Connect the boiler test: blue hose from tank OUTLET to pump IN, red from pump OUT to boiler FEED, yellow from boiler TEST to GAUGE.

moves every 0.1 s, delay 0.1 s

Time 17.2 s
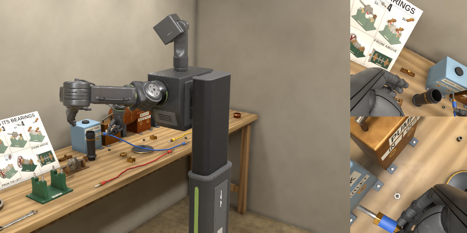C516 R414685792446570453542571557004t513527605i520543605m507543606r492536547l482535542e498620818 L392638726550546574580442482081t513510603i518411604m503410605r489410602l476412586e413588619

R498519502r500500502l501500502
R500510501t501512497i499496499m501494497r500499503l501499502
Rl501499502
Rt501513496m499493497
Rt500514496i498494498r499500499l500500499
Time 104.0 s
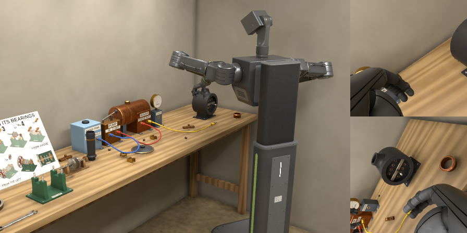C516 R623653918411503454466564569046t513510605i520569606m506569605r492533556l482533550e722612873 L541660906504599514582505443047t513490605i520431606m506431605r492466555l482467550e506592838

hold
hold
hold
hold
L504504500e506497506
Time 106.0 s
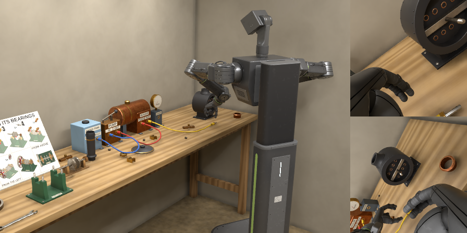C516 R623653918411503454466564569046t513510605i520569606m506569605r492533556l482533550e722612873 L561693914504599514580505440047t513490605i520431606m506431605r492466555l482467550e529608856

L499505497t500494500i500505500m500505500
L499511496501501500500
L498519495501502500500i500505500m500505500e500518498
L498523495t500495500i500506500m500505500e496524494
L498526495500503500500t500496500i500506500m500505500e497525494
L498525495t500495500i500506500m500505500e498527493
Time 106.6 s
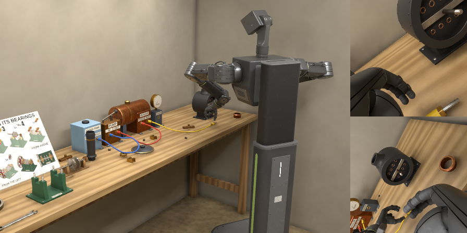C516 R623653918411503454466564569046t513510605i520569606m506569605r492533556l482533550e722612873 L561699913504599514579505439035t513484605i520437606m506437605r492466555l482467550e528613855

L499520497500502500500t500495500i500507500m500505500e499524494
L499515497t500495500i500507500m500505500e499520494
L499509498t500495500i500507500m500505500
Lt500495500i500507500m500505500
L500501499t499494500i500507500m500505500
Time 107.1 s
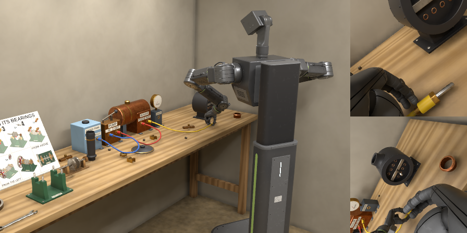C516 R623653918411503454466564569046t513510605i520569606m506569605r492533556l482533550e722612873 L561707912505599514577505437018t513477605i520448606m506445605r492466555l482467550e528621853

Lt499494500i500507500m500505500
Lt500494499i500507499m500505500
Lt500499499i499502499m500505500
Lm500505500
Lm500506500
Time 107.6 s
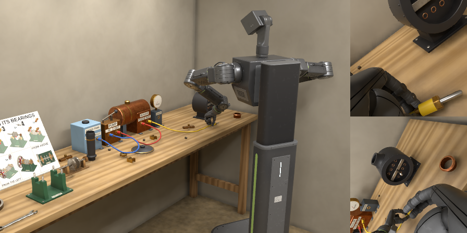C516 R623653918411503454466564569046t513510605i520569606m506569605r492533556l482533550e722612873 L561707912505599514577505437007t512473605i521454606m506452605r492466555l482467550e528622853

Lm500506500
Lm499506500
Lt500496499i500502499m499502498
Lt501488497i499505498m499505497r500500499l500500499
Lt502481494i498508497m499508495r500500497l500500498
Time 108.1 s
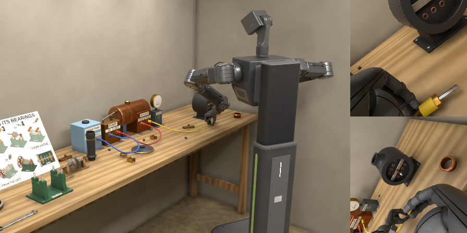C516 R623653918411503454466564569046t513510605i520569606m506569605r492533556l482533550e722612873 L561707912505599514577505437006t512475605i520455605m505457606r492466555l482467550e528622853

Lt502485495i499506498m499508496l501500498
L499497499t501490497i500504499m500506497l501499498
L499492499r500500498l501499498
L497483499500498499500r500500498l500500498
L494474498499496498500m499506497r500500498l500500498
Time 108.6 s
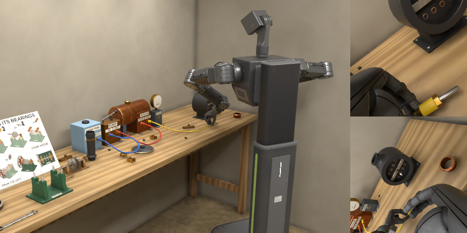C516 R623653918411503454466564569046t513510605i520569606m506569605r492533556l482533550e722612873 L561706912505599514577505437004t513473605i520456605m506456606r492466552l483466547e527621853

L487465496498492495500
L479459495496487492500r500500498l500500498e478468493
L470457493495482489500t501489497i498504498l500499498e476461491
L464457492494477487500t501487496i498505498m499507496r499499498e479455491
L462461491494474485500t501485496i498506498m499508496e476462485
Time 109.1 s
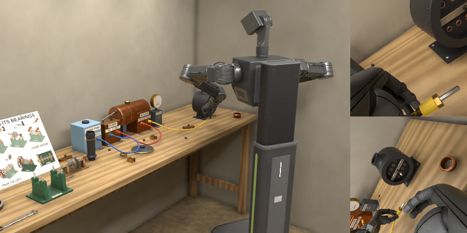C516 R623653918411503454466564569046t513510605i520569606m506569605r492533556l482533550e722612873 L555693911511599512585497447004t513473605i520456605m506456606r492466549l482466544e520612850

L462467491494473484500t501483494i498507497m498509495l500499499e475473482
L465475491496473483500t502482494i498508497m498510495r500499499e474486478
L467481491498473482500t502480493i498509496m498511494e475494478
L469486491499473482500t502484495i499507497m499509495r500499499e476499477
L470489491500473482500t501490497i500505498m499506497r500499499e477502476
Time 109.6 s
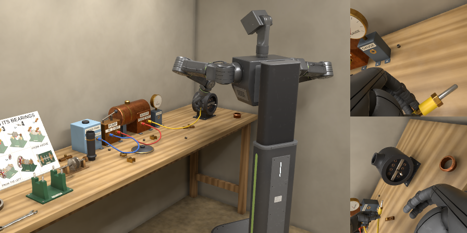C516 R623653918411503454466564569046t513510605i520569606m506569605r492533556l482533550e722612873 L541680908529595512595474482004t513473605i519456605m506457606r492465548l482465543e510601843

L470490491500473482500e479503476
L470490491501473483500e480503475
L468492490502473483500t501489497e481503475
L465495488503473483500
L461499485505473484500
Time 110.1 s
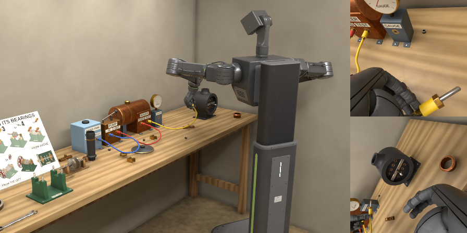C516 R623653918411503454466564569046t513510605i520569606m506569605r492533556l482533550e722612873 L529676905544586527585451517004t513473605i520457605m506456606r492464547l482465543e501602832

L456502483507473484500
L453504481509473485500
L451506480510473486500
L451508480510474487500
L453510481509475487500
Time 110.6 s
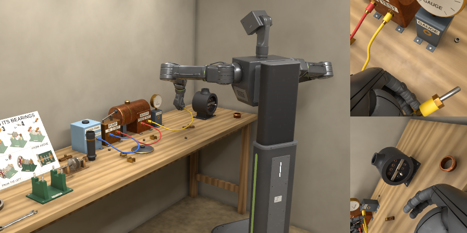C516 R623653918411503454466564569046t513510605i520569606m506569605r492533556l482533550e722612873 L511676900547571553560431540004t513473605i520457605m506456606r492464547l482465543e492606816

L459514484508479489500
L467519488507483491500
L477526494505489495500t501487496m499507496
L484532498503494497500t501489497m499507497
L491532501501497499500t501488497
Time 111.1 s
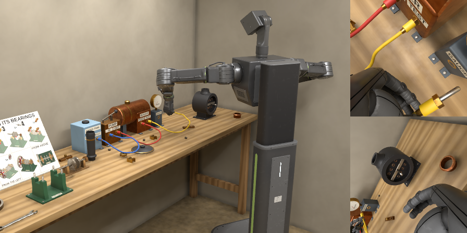C516 R623653918411503454466564569046t513510605i520569606m506569605r492533556l482533550e722612873 L495683895539558572536419546004t513473605i520457605m506456606r492464547l482465543e488611805

L494530502t501486496i498505498m499508496
L497520501t501484495i498506498m499509495
L499511500t502482494i498507498m499510495
Lt502483494m499509495
L500500499t501489497i499505499m499507497
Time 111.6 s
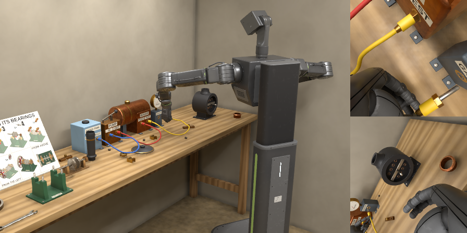C516 R623653918411503454466564569046t513510605i520569606m506569605r492533556l482533550e722612873 L492693896538557573534418546004t513473605i520457605m506457606r492464547l482465543e490616808

Lt501488497
hold
Li499505498
hold
L501499499
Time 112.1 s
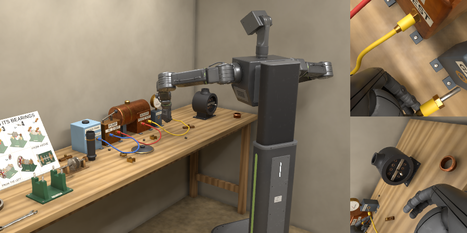C516 R623653918411503454466564569046t513510605i520569606m506569605r492533556l482533550e722612873 L492694896537557573534418546004t513474605i520457606m506457607r492464547l482465543e490616808

L501499500
hold
hold
hold
L499501498499500498500
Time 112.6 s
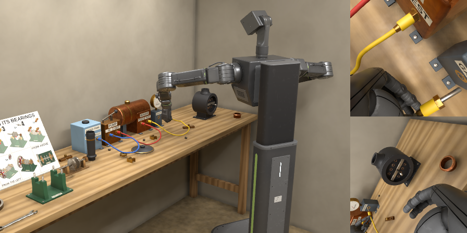C516 R623653918411503454466564569046t513510605i520569606m506569605r492533556l482533550e722612873 L492694897537557573534418546004t513474605i521458606m506457607r492464547l482465543e490616808

L497503497498499497500
L495505497498499496500
L495505498498499497500
L495503499
L494501501499500499500
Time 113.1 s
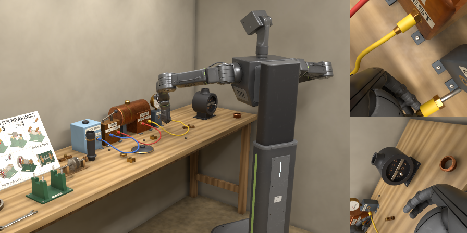C516 R623653918411503454466564569046t513510605i520569606m506569605r492533556l482533550e722612873 L491695896539557572531418548004t513474605i521458606m506457607r492464547l482465543e491617809

L492499503
L491499505
hold
L497499502
hold
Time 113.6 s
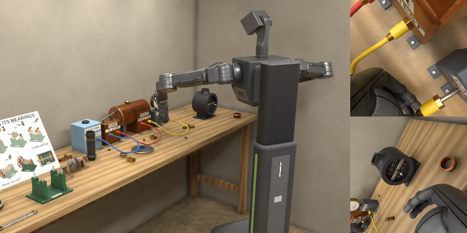C516 R623653918411503454466564569046t513510605i520569606m506569605r492533556l482533550e722612873 L488695898539557572530418549004t513474605i521458606m506457607r492464547l482465543e492618811

hold
hold
hold
L498498501t501482494i498507497m499510495r500500501l500500501
L496497504t501481494i497507497
L493497506t501481494
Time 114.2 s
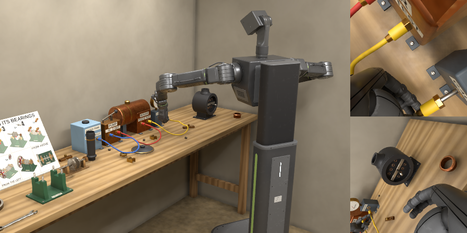C516 R623653918411503454466564569046t513510605i520569606m506569605r492533556l482533550e722612873 L488695898539557572530418549004t513474605i521458605m507457607r492464547l482465543e492619811

L491498507t500487496i498505498m497507496
L488499508r500501501l501501501
L486500509r500501502l501501502
L485500510r500501502
L485499510r500500502l500501502
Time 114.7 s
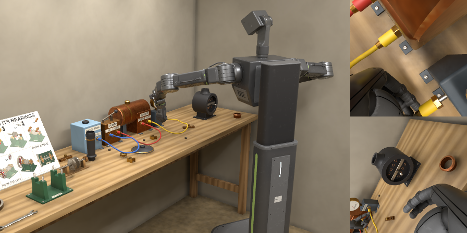C516 R624653918411503454466564569046t513510605i520569606m506569605r492533556l482533550e722612873 L485695901540558571530418549004t511474605i520458605m505458607r492465549l482466545e493620815

L486499510t503485496m500508496
Lt503487497m500507497r500500501
Ll500500501
Lr500501501
hold
